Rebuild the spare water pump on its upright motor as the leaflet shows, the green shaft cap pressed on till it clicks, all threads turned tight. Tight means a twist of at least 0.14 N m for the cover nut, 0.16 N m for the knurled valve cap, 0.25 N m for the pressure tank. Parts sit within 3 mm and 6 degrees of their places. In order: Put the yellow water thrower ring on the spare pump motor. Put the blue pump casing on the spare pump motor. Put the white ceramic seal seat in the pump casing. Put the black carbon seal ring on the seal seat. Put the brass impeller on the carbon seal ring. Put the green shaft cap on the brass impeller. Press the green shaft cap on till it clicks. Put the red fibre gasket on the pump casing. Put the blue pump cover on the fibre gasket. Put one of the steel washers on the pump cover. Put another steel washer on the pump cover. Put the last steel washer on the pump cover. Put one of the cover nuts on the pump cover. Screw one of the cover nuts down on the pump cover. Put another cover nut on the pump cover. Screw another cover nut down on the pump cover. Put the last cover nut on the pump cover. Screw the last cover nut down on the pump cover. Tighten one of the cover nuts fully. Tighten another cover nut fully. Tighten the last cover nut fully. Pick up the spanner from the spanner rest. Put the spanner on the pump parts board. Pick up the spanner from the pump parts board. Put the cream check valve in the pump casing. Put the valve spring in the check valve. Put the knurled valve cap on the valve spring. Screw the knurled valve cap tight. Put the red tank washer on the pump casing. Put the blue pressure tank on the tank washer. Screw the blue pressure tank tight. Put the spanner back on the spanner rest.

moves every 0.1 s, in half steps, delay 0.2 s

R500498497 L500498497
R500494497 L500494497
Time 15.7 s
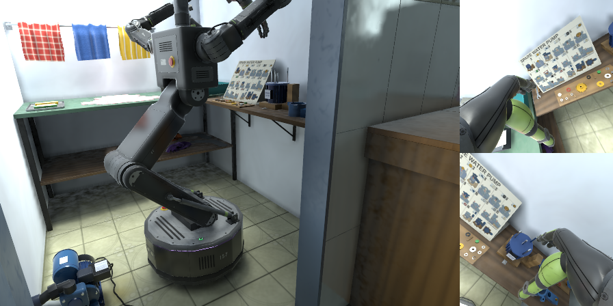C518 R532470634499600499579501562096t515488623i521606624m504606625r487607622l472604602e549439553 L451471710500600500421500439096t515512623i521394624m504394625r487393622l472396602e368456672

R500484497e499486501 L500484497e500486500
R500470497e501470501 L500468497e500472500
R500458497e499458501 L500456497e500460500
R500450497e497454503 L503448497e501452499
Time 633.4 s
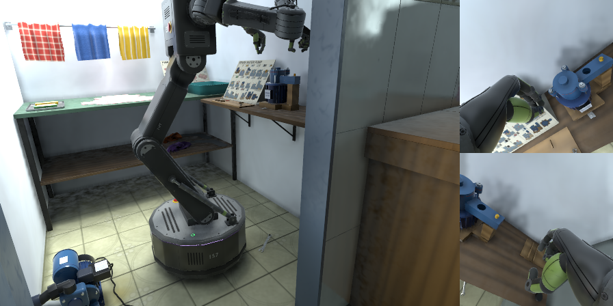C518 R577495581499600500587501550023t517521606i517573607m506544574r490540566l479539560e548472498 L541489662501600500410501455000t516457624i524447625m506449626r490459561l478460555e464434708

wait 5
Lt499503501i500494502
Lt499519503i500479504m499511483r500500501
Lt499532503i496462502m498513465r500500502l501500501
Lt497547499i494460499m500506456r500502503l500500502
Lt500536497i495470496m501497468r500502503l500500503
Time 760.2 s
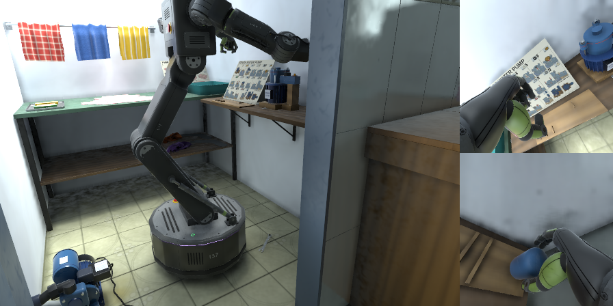C518 R644540555500600500594500534072t515503625i523589625m506590625r490540566l479539560e549489525 L499491690500600500413500450020t517477606i517429607m506456574r491460566l478461560e405445707

Rt500504500i500495500m500495500
Ri500495500m500495500
Rt500504500i500495500m500495500
Rt500504500i500495500m500495500
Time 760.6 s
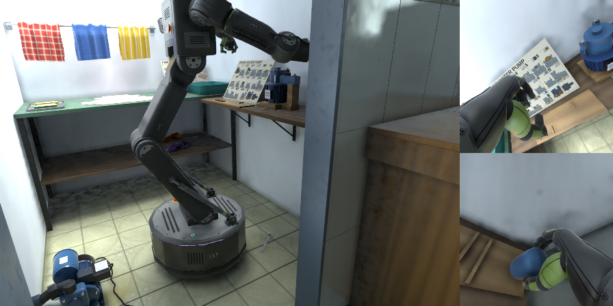C518 R644540555500600500594500534061t515507625i523582625m506584625r490540566l479539560e549489525 L499491690500600500414500450020t517477606i517429607m506456574r491460566l478461560e405445707

Rt500504500i500495500m500495500
Rt500499500i500495500m500495500
Ri500501500m500495500
Rt500504500i500499500m500499500l500500499
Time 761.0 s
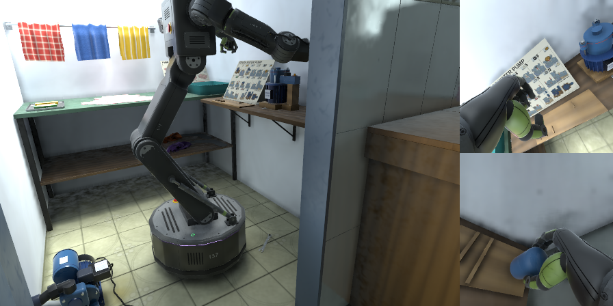C518 R644540555500600500594500534054t515509625i524578625m506578625r490540566l479539560e549489525 L499491690500600500414500450020t517477606i517429607m506456574r491460566l478461560e405445707

Rt501513499i500497499m500498499r500500497l500500498
Rt501520498i499492499m500495498l500500497
Ri499492499m500493498r500500497
Rt501519498i499490499m500490498r500500497l501500497
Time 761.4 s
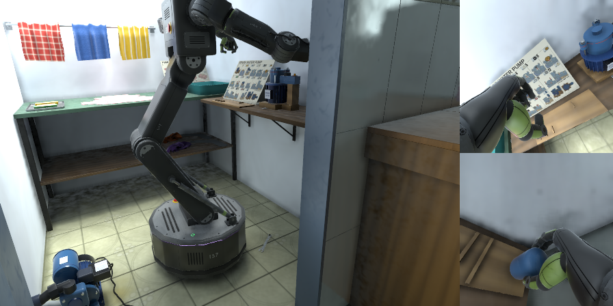C518 R644540555500600500594500534052t515510624i524577625m506578625r490540565l479539559e549489525 L499491690500600500413500450020t517477606i517429607m506456574r491460566l478461560e405445707

Rt501518498i499489499r500500497
Rr500500497l501501498
Rt501519498r500500497l500500498
R499496499
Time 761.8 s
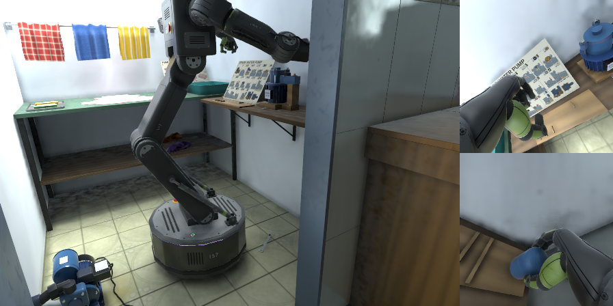C518 R644540555500600500594500534051t515511624i524576625m506577625r490540561l479540555e549489525 L499491690500600500413500450020t517477606i517429607m506456574r491460566l478461560e405445707

R497488497r500501497l500500498
R497474497
R497456500
R496440504500498500500r499501499l500501499
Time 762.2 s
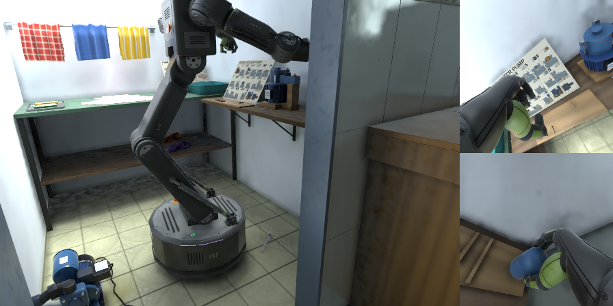C518 R644538555500600500594500534051t515511624i524576626m506577625r491540558l479540553e549489524 L499491690500600500413500450020t517477606i517429607m506456574r491460566l478461560e405445707

R488424513500486500500
R477414526501474501500
R468406536501464501500r500501499l500501499
R464404543500460500500
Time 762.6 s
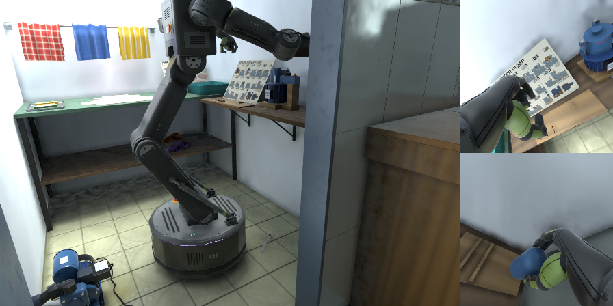C518 R642524558500600500590500543051t515511624i524576626m506577625r490541557l478541552e551486522 L499491690500600500413500450020t517477606i517429607m506456574r491460566l478461560e405445707

R459404550500458500500e514466504
R455410554500456500500e515464508
R447418561500456500500
R441428569501458501500
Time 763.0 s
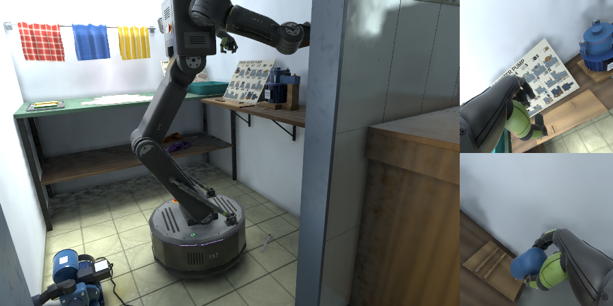C518 R634504569500600500573500568051t515511624i524576626m506577625r490542556l478542551e553480521 L499491690500600500414500450020t517477606i517429607m506456574r491460566l478461560e405445707

R436440573501460501500
R433452576499462501500
R429458580499462501500
R429462580501464501500
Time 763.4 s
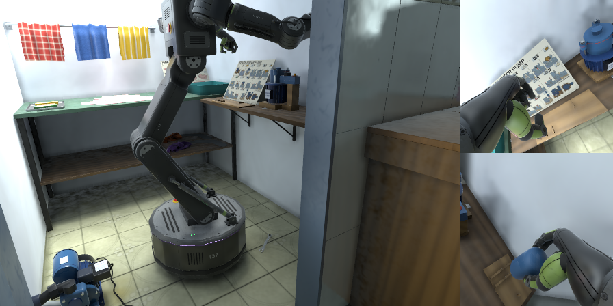C518 R621492584500600500550500587051t515511624i524576626m506577625r490542556l478542551e555477527 L499491690500600500414500450020t517477606i517429607m506456574r491460566l478461560e405445707

R430464578501464501500
R429464577500464500500
R429470577500466500500
R431478575501470501500
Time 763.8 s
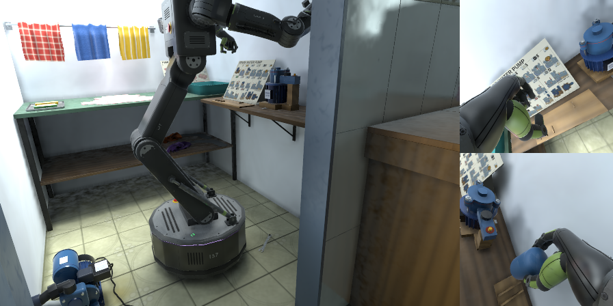C518 R606485602500600500525500597051t515511624i524576626m506577625r490542556l478542551e556475536 L499491690500600500413500450020t517477606i517429607m506456574r491460566l478461560e405445707

R434490570501476501500
R437498564500482500500
R437504562500486500500e494504532
R442506558501488501500e496498520
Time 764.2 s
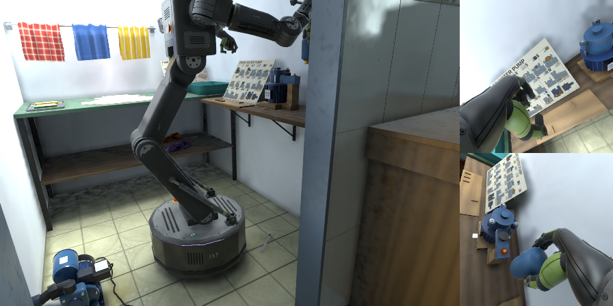C518 R592482618500600499506501600051t515511624i524576626m506577625r490542556l478542551e555475546 L499491690500600500414500450020t517477606i517429607m506456574r491460566l478461560e405445707

R461516537e497504511
R481524517500496500500e494512503
R493520504500498500500
hold
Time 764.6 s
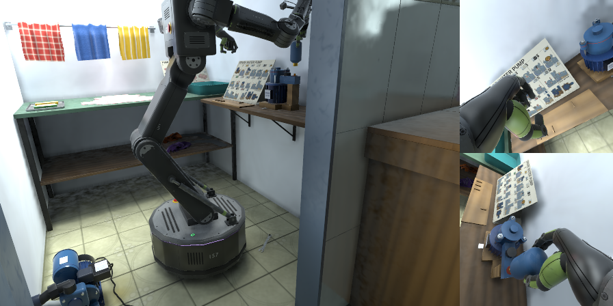C518 R583486627500600499500501600051t515511624i524576626m506577625r490542556l478542551e554476549 L499491690500600500413500450020t517477606i517429607m506456574r491460566l478461560e405446707

hold
R499496496
R499498496503500500500
R502508493506500500500
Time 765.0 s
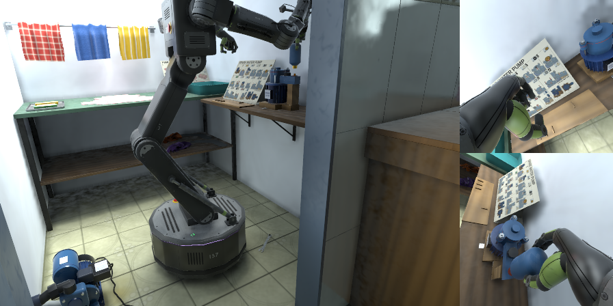C518 R583487627499600500500500600051t515511624i524576626m506577625r490542556l478542551e554476549 L499491690500600500413500450020t517477606i517429607m506456574r491460566l478461560e405445707

R502516490507500502500
R500522492
R500520494
R499512496
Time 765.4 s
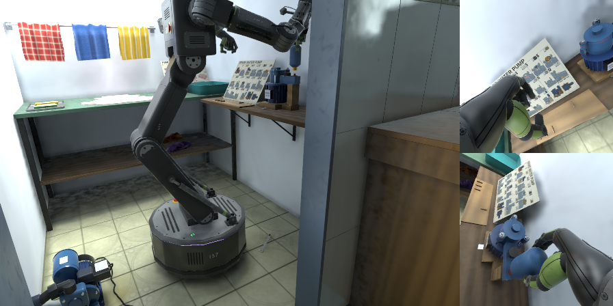C518 R584491626499600503500497600051t515511624i524576626m506577625r490542556l478542551e553480546 L499491690500600500414500450020t517477606i517429607m506456574r491460566l478461560e405445707

hold
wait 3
R499498496
R499500499
R499500499
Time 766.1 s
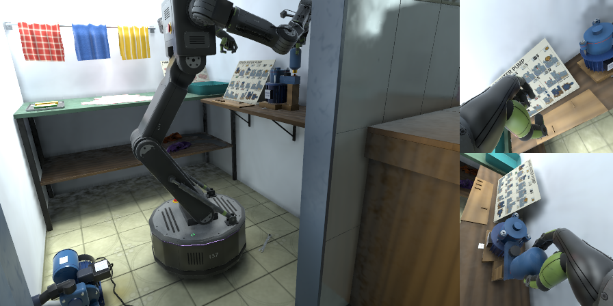C518 R584493626499600503500497600051t515511624i524576626m506577625r490542556l478542551e552481546 L499491690500600500414500450020t517477606i517429607m506456574r491460566l478461560e405445707

R497500500
R496500498
R496500496
hold
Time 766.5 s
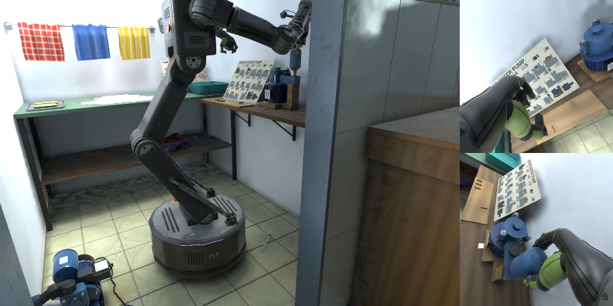C518 R584494627499600503500497600051t515511624i524576626m506577625r490542556l478542551e552482546 L499491690500600500413500450020t517477606i517429607m506456574r491460566l478461560e405445707

R500498494
R502498496
R502500496
R500500500
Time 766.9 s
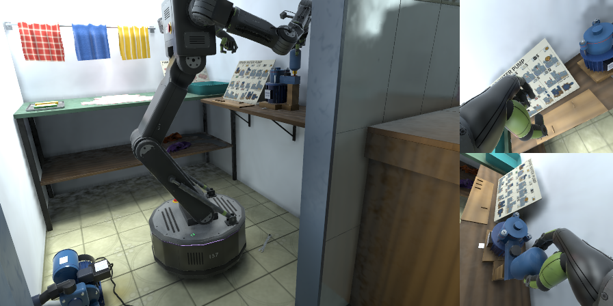C518 R584494626499600503500497600051t515511624i524576626m506577625r490542556l478542551e552482545 L499491690500600500414500450020t517477606i517429607m506456574r491460566l478461560e405445707

hold
hold
hold
R500498497500540500500
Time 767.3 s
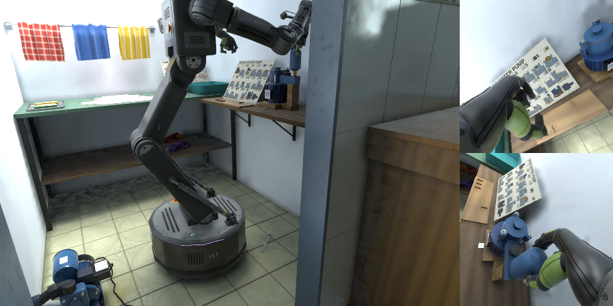C518 R584494626499600503500497600051t515511625i524576626m506577626r490542556l478542551e552482546 L499491690500600500413500450020t517477606i517429607m506456574r491460566l478461560e405445707

R502498496500580500500
R500498494500596500500t501520497r500501499
R500498494500596500500
R500498494500596500500
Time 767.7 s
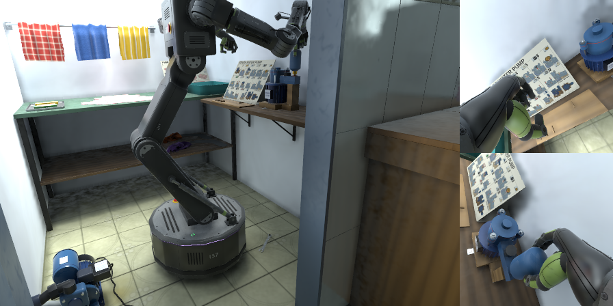C518 R584494626500600503544498590051t515511625i524577626m506577625r490542556l478542551e551485543 L499491690500600500414500450020t517477606i517429607m506456574r491460566l478461560e405445707

R499498493500596500500e501486528
R499496493500598500500e516450526
R497496494499598501500e522424531
R496498493499596501500e519414542
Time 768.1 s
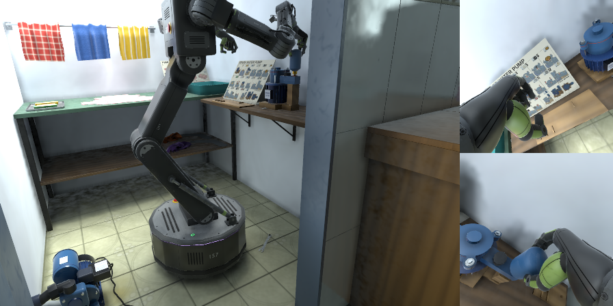C518 R584495626501600502592498539050t515512624i524577626m506577625r490543556l478542551e552482548 L499491691500600500414500450020t517477606i517429607m506456574r491460566l478461560e405445707

R496498493499596501500e508414554
R496498493499596501500e498412564
R495498494499596501500e489396569
R493498493501596501500e478390571 Le499502501
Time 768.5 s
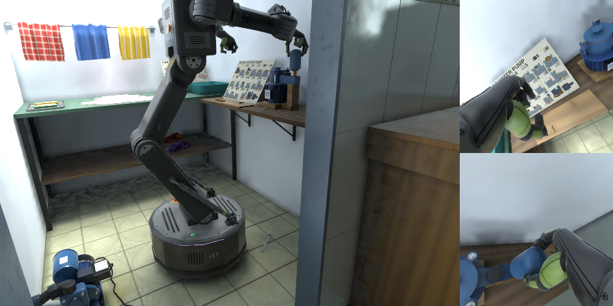C518 R584495626501600500595499470051t516512624i524577626m506577625r490543556l478542551e554464558 L499491690500600500414500450020t517477606i517429607m506456574r491460566l478461560e405445707

R493496493501596501500t499519498i498488498e463406579
R493496493501592501500e451432587
R492496494503586503500e444458588
R493494495503560503500t497521497e451480565
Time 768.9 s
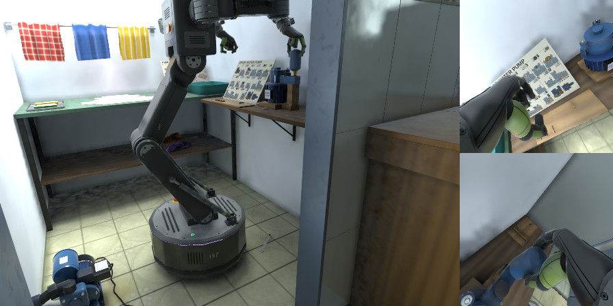C518 R584495625501600499547498412051t517511625i524576626m506576625r490543556l478542551e547445574 L499491691500600500414500450020t517477606i517429607m506456574r491460566l478461560e405446707

R493494495503526503500e474492534
hold
R493496495501500501500
hold
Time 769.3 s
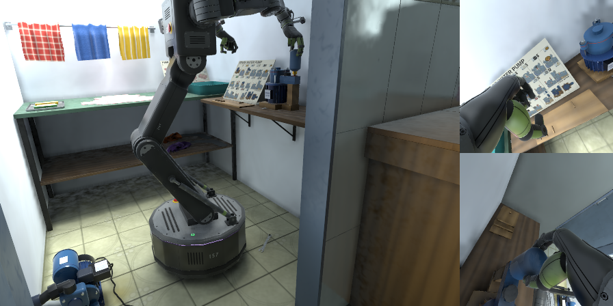C518 R584495625501600499529499404051t516510625i524576626m506576625r490543556l478542551e542442581 L499491690500600500413500450020t517477606i517429607m506456574r491460566l478461560e405446707

Rt498519498i499491498m500493498
R495496497501500501500t499509499i500496499m500497499
Rt500499500i500501500m500501500
R497496497501478501500t500497500i500503500m500503500
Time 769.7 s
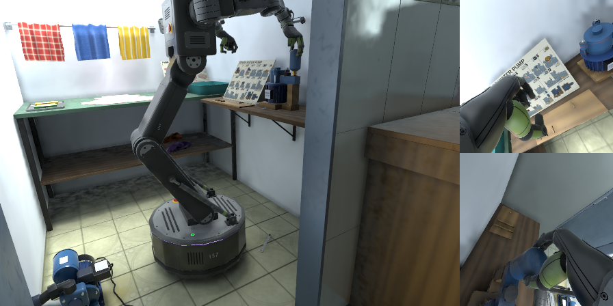C518 R584495625501600499528499404051t515510625i524576625m506576625r490543556l478542551e541442582 L499491690500600500413500450020t517477606i517429607m506456574r491460566l478461560e405446707

R500498497500446503500t500496500i499505500m500505500e529488455
R502500496500424503500t500492500i499513500m500512500r500499502l500499501
R503500497501408501500t499493500i500510500m500510500r500498506l500499503
R503498500501398501500t499499500r500499505l500499503
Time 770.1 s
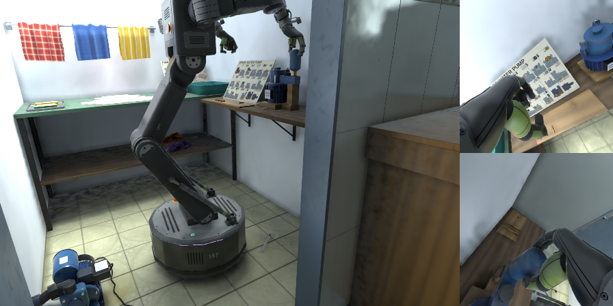C518 R584495625501600499558499419062t516505625i524582626m506582625r490542556l478542551e547439573 L498491690500600500413500450020t517477606i517429607m506456574r491460566l478461560e405446707

R500498500500394503500t499503500r500498504l501498506e536494409
R500498500499392501500t500504500r500499505
R500500500500392500500l500500503
R499498501501392501500r500501503l500500502
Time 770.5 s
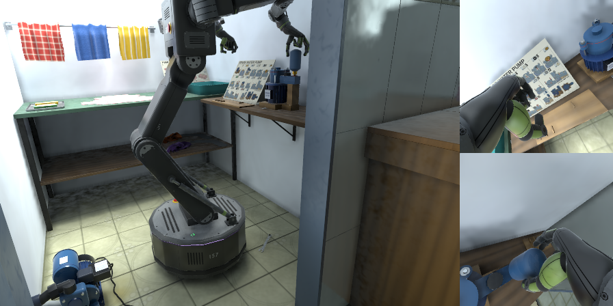C518 R585495625500600499599500483070t515504625i524589626m506589625r490540562l479539557e555437553 L499491690500600500413500450020t517477606i517429607m506456574r491460566l478461560e405446707

R499500501500392503500r500500502l500500502e513514416
R501500501500394500500r500500501
R499500501501402501500
R499500501501412501500
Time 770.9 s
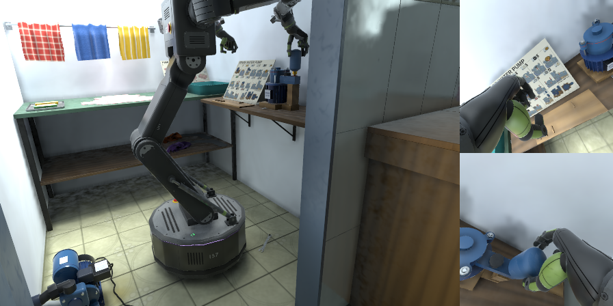C518 R585495626501600499581500559069t515505625i524589625m506589625r490540566l478539559e558440535 L499491690500600500413500450020t517477606i517429607m506456574r491460566l478461560e405446707

R499498501501416501500
R499498501500420503500
R497498500500420503500
R497498500500414500500e504550534
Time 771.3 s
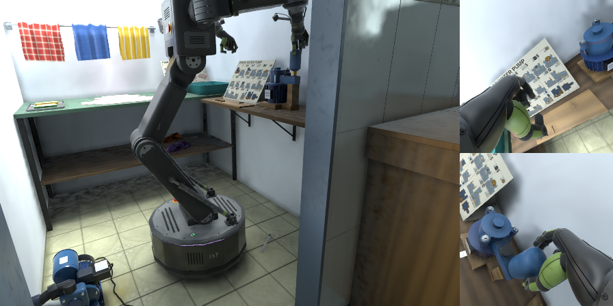C518 R585495627500600499531500595069t515505625i524589625m506589625r490540566l478539560e558446531 L499491690500600500413500450020t517477606i517429607m506456574r491460566l478461560e405446707

R497498500500408500500e497560559
R496500498500408500500t500510500i500490500m500489500
R493500498500410500500t500511500i500489500
R496498498500416500500t500501500i499500500m500499500
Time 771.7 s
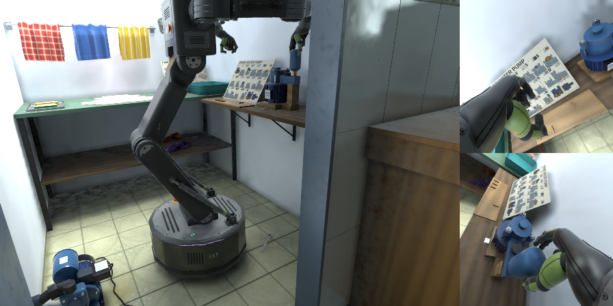C518 R584495627500600500467500594066t515507625i524587626m506587625r490540566l478539560e558456542 L499491690500600500414500450020t517477606i517429607m506456574r491460566l478461560e405446707

R496496498500442500500t500504500i500502500m500502500r500500499l501500499
Rt500511499i499499500m500500499r500500497l501500497
R499498496499524499500t501518498i500493499m500494498
R500498497499562499500r500500497l501500497e518510425
